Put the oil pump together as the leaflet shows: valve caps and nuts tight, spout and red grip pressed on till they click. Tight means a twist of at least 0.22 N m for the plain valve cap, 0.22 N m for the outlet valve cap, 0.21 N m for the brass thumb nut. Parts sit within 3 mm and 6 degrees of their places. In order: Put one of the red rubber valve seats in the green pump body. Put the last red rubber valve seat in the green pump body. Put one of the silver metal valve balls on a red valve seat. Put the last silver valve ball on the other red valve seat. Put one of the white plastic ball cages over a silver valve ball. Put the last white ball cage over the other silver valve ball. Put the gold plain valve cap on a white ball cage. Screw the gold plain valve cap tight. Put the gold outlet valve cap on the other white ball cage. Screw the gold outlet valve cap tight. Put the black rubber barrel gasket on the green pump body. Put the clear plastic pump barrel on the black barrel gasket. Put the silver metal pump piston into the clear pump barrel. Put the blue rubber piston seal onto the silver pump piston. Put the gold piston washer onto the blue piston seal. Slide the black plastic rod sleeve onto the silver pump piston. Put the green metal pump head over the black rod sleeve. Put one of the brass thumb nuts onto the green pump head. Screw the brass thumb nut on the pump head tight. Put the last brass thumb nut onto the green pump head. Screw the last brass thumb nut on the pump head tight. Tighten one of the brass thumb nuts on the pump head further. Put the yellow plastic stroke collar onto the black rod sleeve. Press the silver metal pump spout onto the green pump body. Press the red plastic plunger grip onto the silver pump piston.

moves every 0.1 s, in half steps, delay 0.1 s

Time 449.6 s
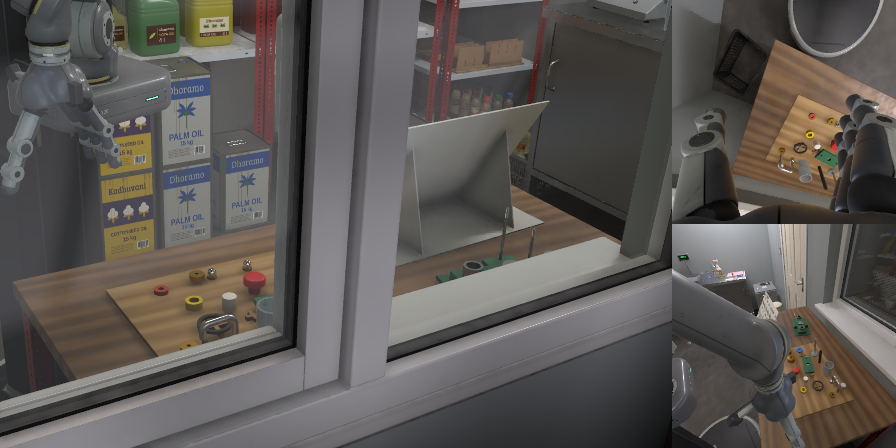C526 R393650598500600500560500580152t500408676i530590678m500590678r470590678e375526679

hold
B500500502
B498500508
B496500517
B495500526
R502500501 B493500533
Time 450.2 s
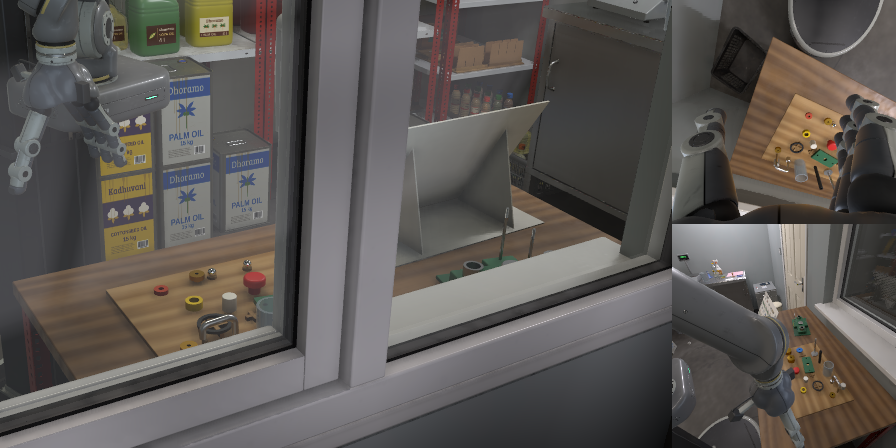C526 R397650601500600500557500582152t500408676i530590678m500590678r470590678e376526680

B492500541
B490500548
B489499555
B487499561
R501498502 B486499565
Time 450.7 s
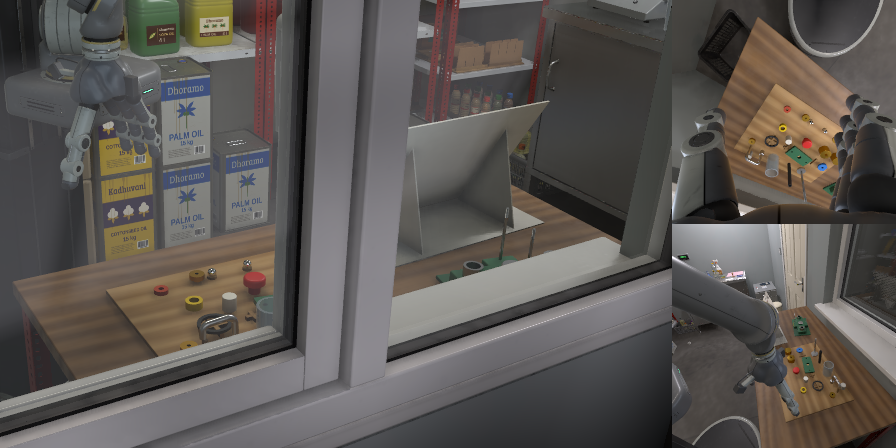C526 R414650612500600500540500592152t500408676i530590678m500590678r470590678e378526686

B485499569
B485499574
B484499577
B484499580
R500500500 B483499581
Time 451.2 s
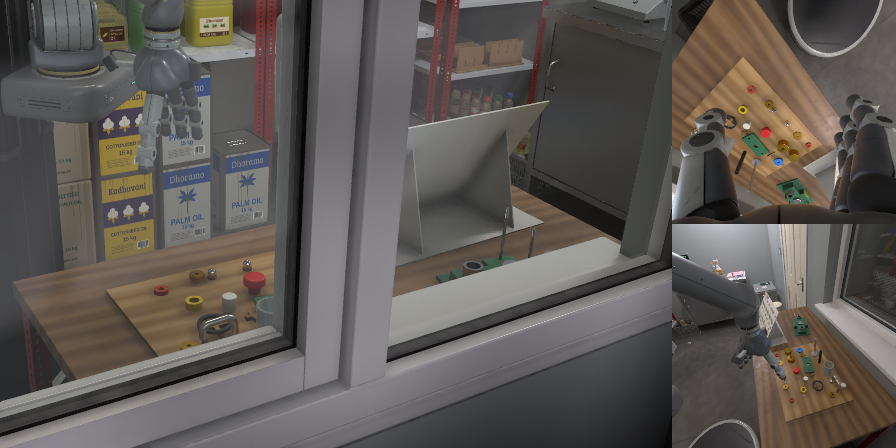C526 R434650635500600500512500599152t500408676i530590678m500590678r470590678e378526696

B483499581
B483499581
B483499580
B484499578
B485499575
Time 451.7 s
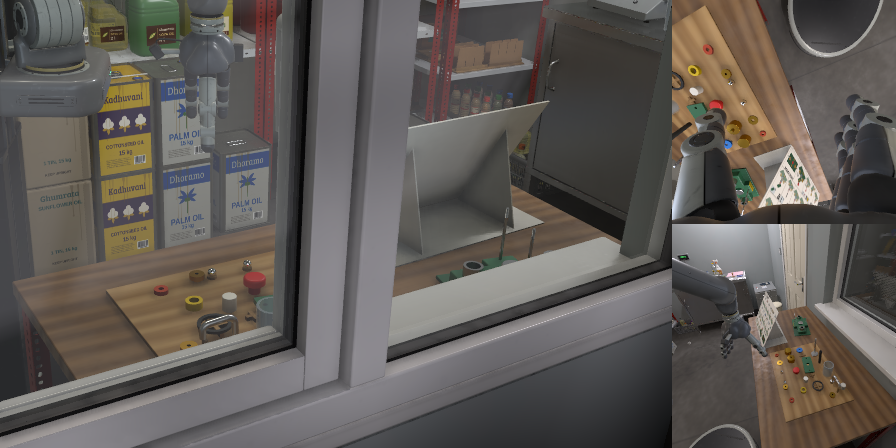C526 R447650665500600500481500598152t500408676i530590678m500590678r470590678e376526706

B485499571
B486499567
B487499562
B488499555
R500500498 B490499548
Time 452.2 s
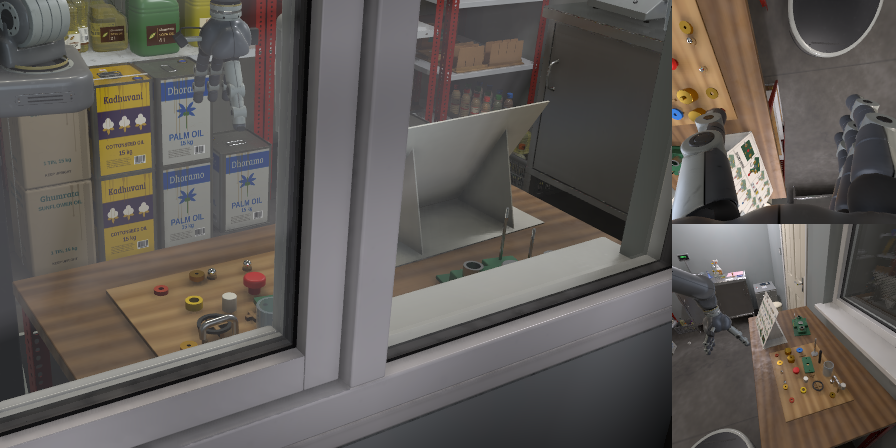C526 R451650691500600500458500591152t500408676i530590678m500590678r470590678e372526713

B492499541
B493499534
B494499526
B496499518
R499500497 B498499510
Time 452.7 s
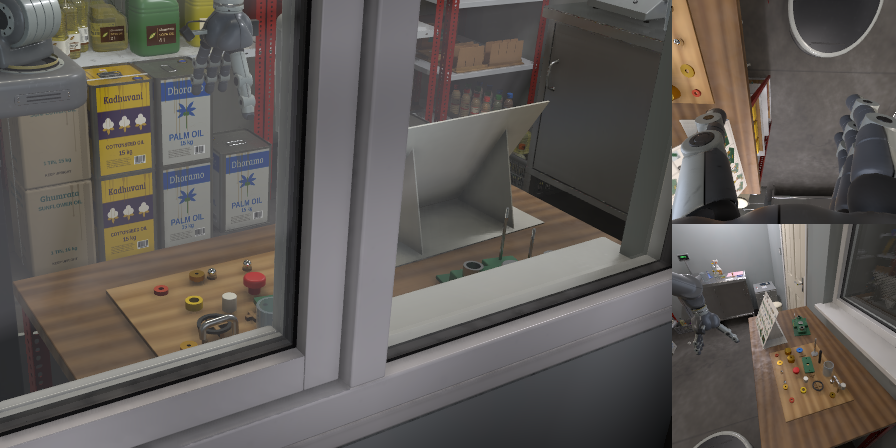C526 R451650703500600500447500585152t500408676i530590678m500590678r470590678e369526716

B501499504
B509499502
B520500505
B530500510
B539500513
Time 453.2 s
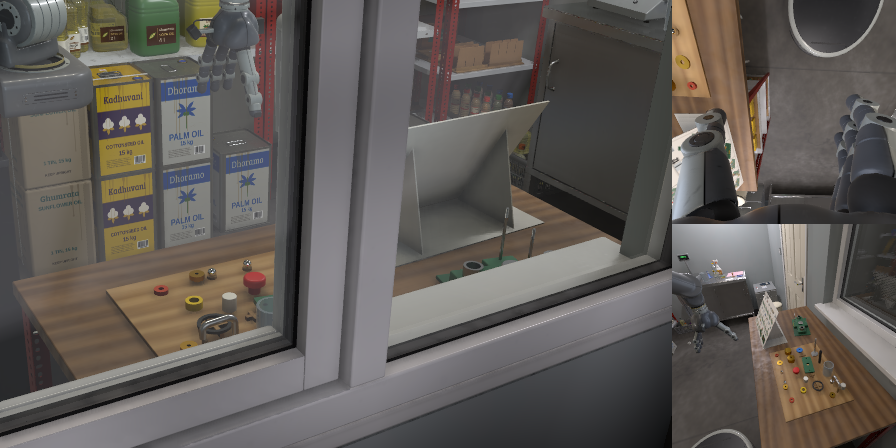C526 R457650709500600500446500584152t500408676i530590678m500590678r470590678e375526720

B548500515
B555501517
B560501518
B564501517
B566501518
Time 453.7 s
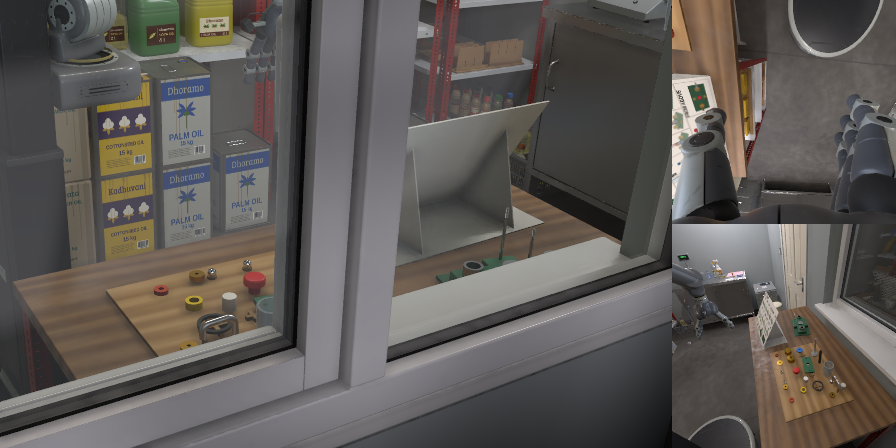C526 R483650733500600500441500581152t500408676i530590678m500590678r470590678e401526740

B566501518
B565501518
B561501517
B556501515
B549501513
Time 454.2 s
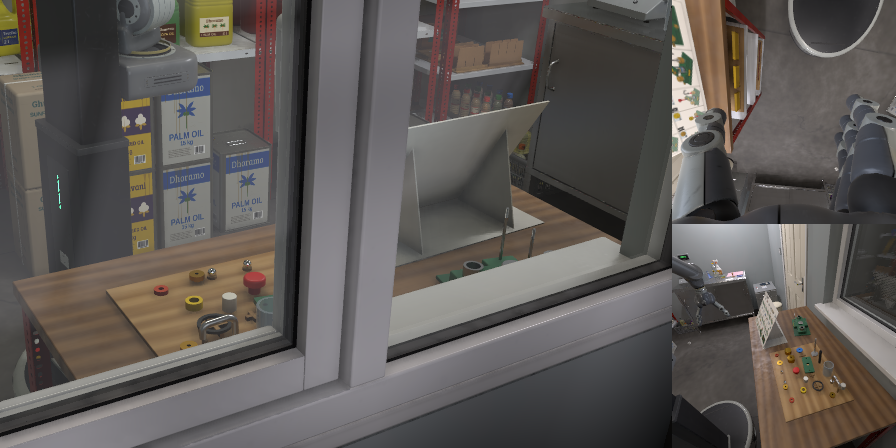C526 R511650762500600500436500577152t500408676i530590678m500590678r470590678e428526763

B541501511
B532501508
B522501505
B511500501
B503500497
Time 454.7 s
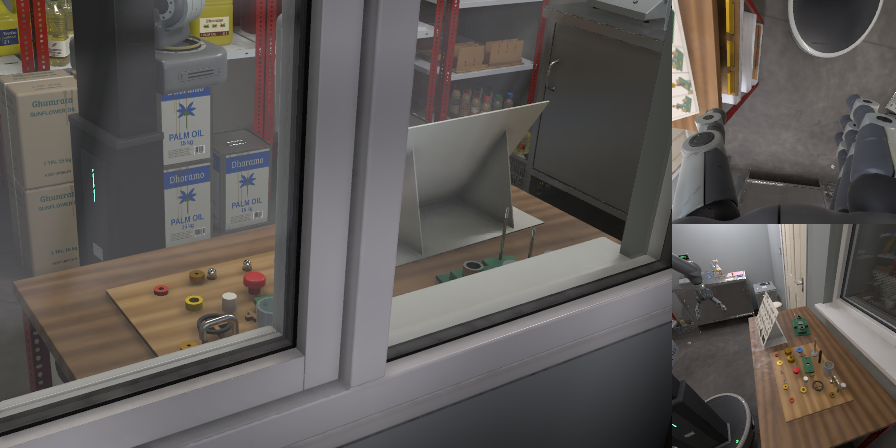C526 R522650776500600500434500575152t500408676i530590678m500590678r470590678e439526774

B501500492
B502500486
B504500480
B506500474
R501500498 B508500468
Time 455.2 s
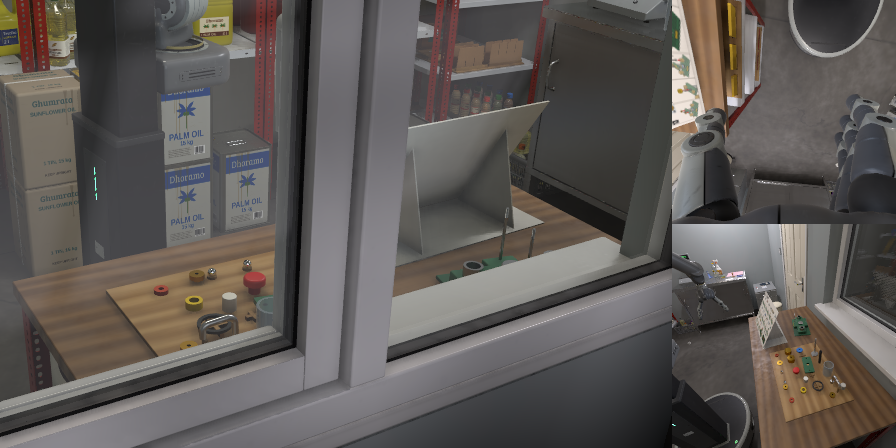C526 R523650769500600500439500579152t500408676i530590678m500590678r470590678e441526773

B509500463
B510500458
R498500499 B511500452
B513500447
B514500442
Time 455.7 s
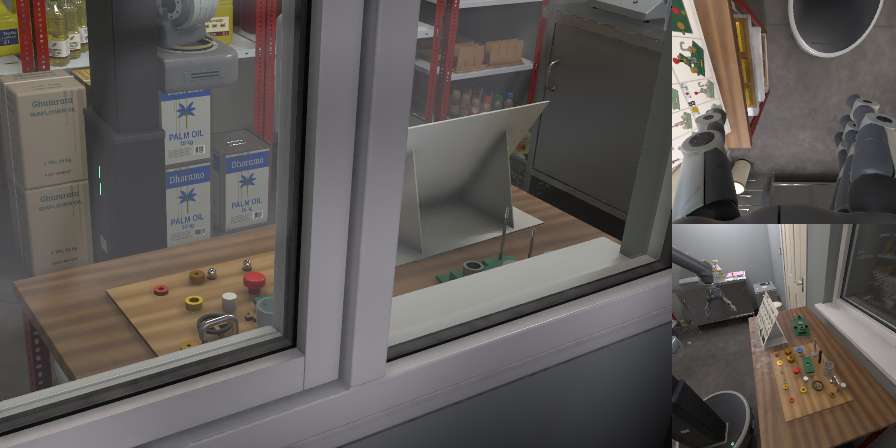C526 R526650752500600500453500588152t500408676i530590678m500590678r470590678e446526770

B515500437
R500500498 B516499433
B517499429
B518499427
B518499425
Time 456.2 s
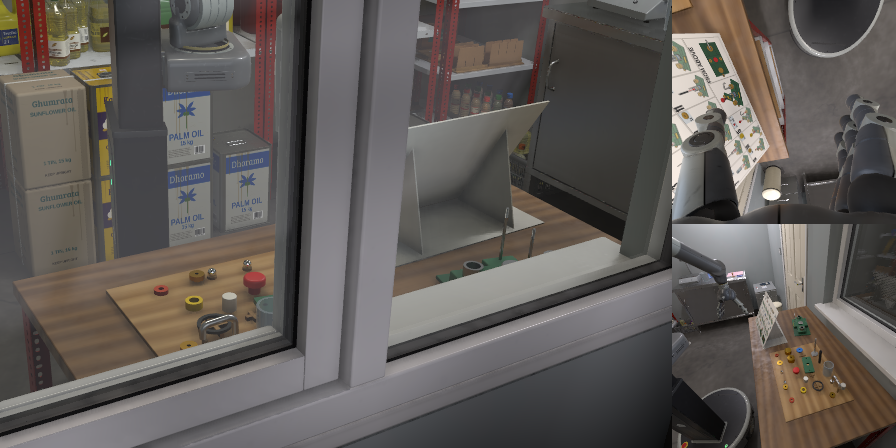C526 R525650725500600500477500597152t500408676i530590678m500590678r470590678e452526763

B519499421
B519499418
B520499417
B520498416
B521498414
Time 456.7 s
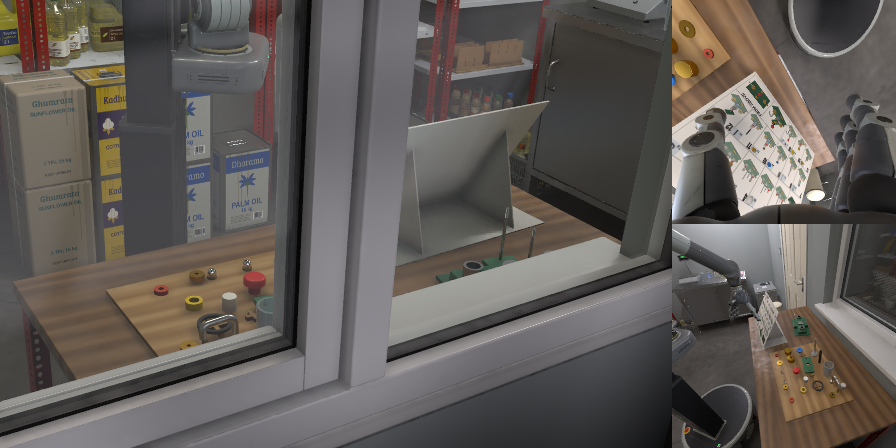C526 R514650695500600500508500600152t500408676i530590678m500590678r470590678e456526754

B521498415
B520498416
B520498417
B520498419
B519498420
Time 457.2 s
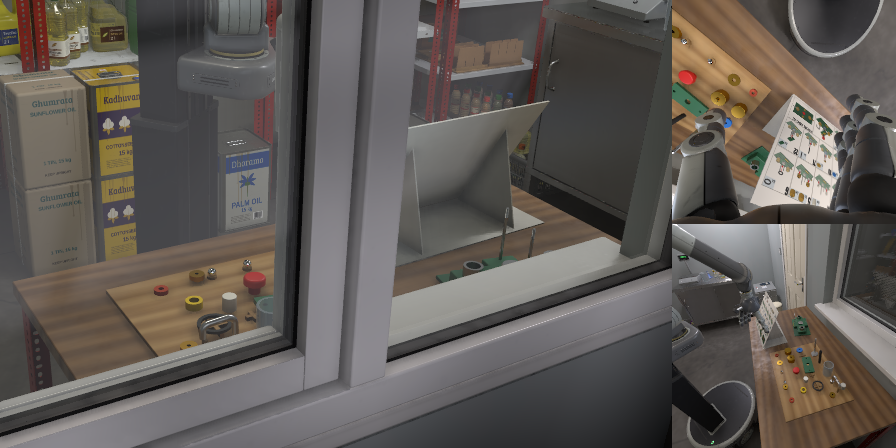C526 R493650669500600500539500592152t500408676i530590678m500590678r470590678e457526743

B519498423
B518498426
B517499429
B517499432
B516499435
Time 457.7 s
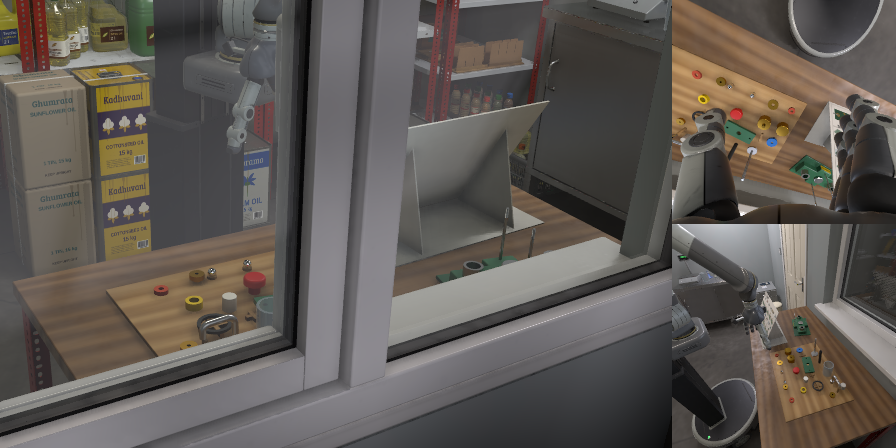C526 R469650652500600500563500577152t500408676i530590678m500590678r470590678e455526733

B515499439
B513499444
B512499449
B511499454
B510499459
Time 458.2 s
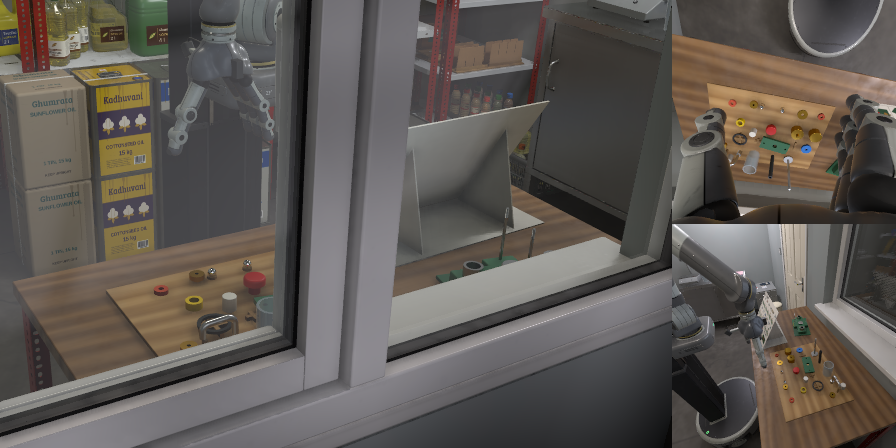C526 R449650644500600500578500562152t500408676i530590678m500590678r470590678e452526727

R502500501 B508499465
B507499471
B506499477
B504499483
R503500499 B502499490
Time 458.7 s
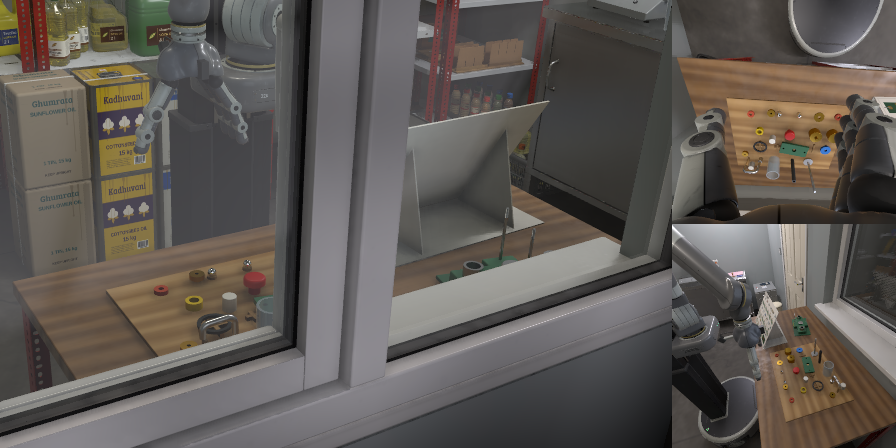C526 R439650642500600500584500554152t500408676i530590678m500590678r470590678e450526724

B501499495
hold
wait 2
B500500500
Ri500505498r500505498
Ri500516492r500516492
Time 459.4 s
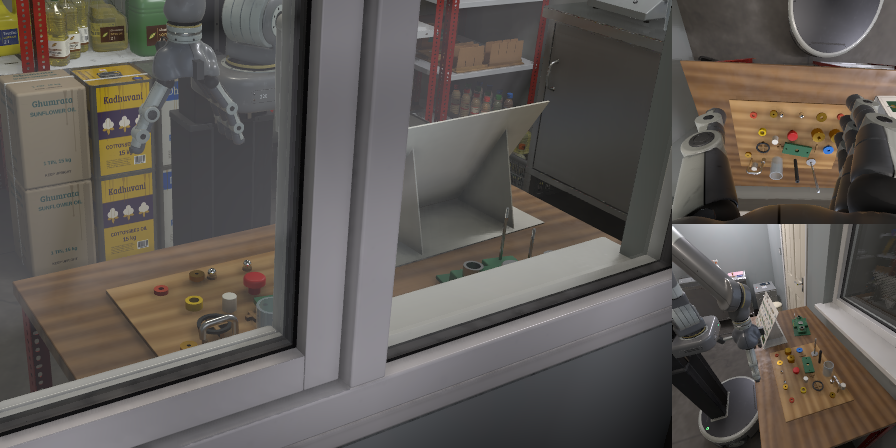C526 R438650642500600500585500553152t500408676i530590678m500590678r470590678e450526724

Ri500522488r500522488
Ri500523486r500523486
Ri500516489r500516489
Ri500513490r500513490
Ri500509493r500509493
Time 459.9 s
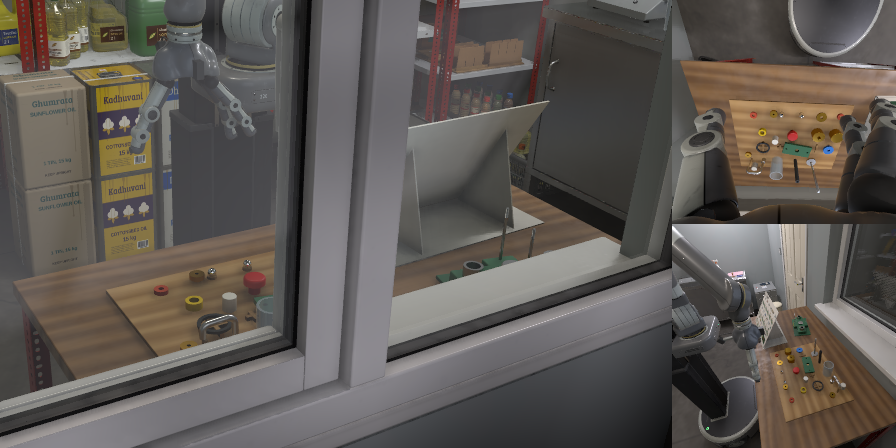C526 R438650642500600500585500553152t500407676i530617663m500590678r470617663e450526724

hold
hold
B506500500
B514500500
B516500502
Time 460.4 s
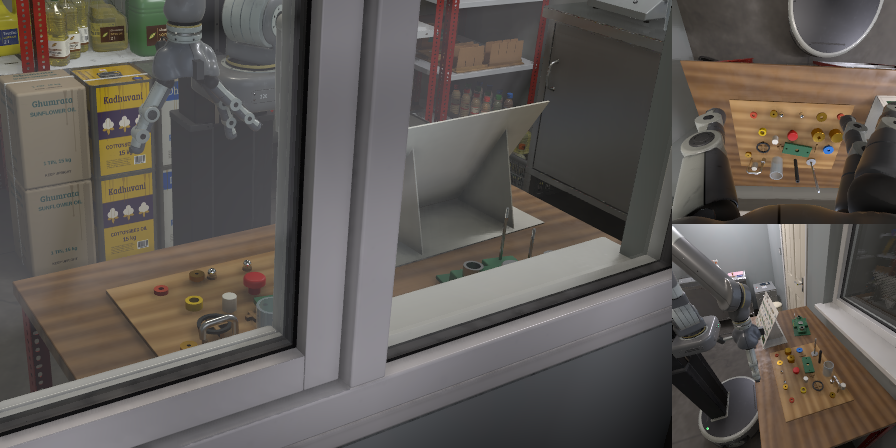C526 R438650641500600500585500553152t500407676i530625657m500590678r470625657e452526721

B510500503
hold
hold
hold
hold
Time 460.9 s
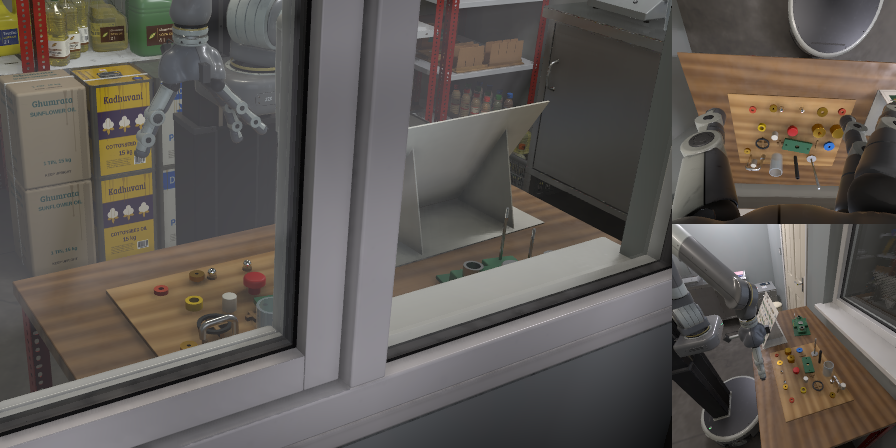C526 R441650638500600500585500553152t500407676i530625657m500590678r470625657e453526719

hold
hold
R498506493500510500500t500507500m500493500 B500500500
R497514484501524498500t500512500m500488500
R493528477501540498500t500511500m500489500
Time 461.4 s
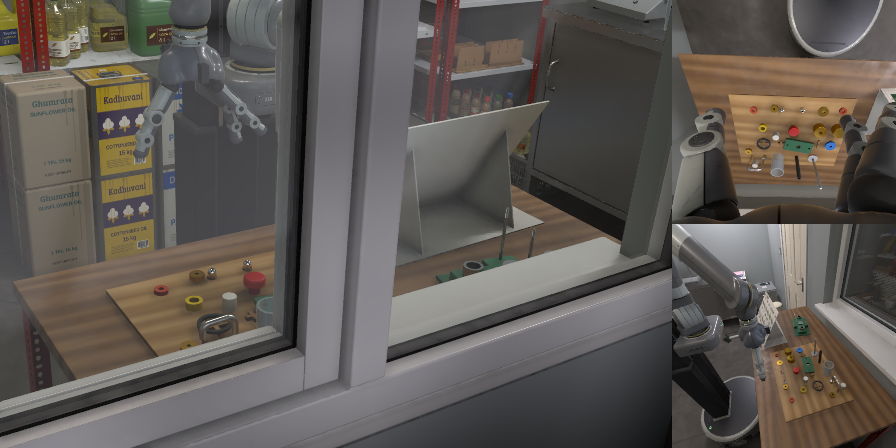C526 R441650637500600500586500551152t500409676i530625657m500589678r470625657e453527718

R489542469501552498500t500510499m500490499
R489554463499560497500t500508499m500489499
R490558461499564496500t500507500m500489500
R490556461499564496500t500506500m500488500
R488554460499562497500t500507500m500487500
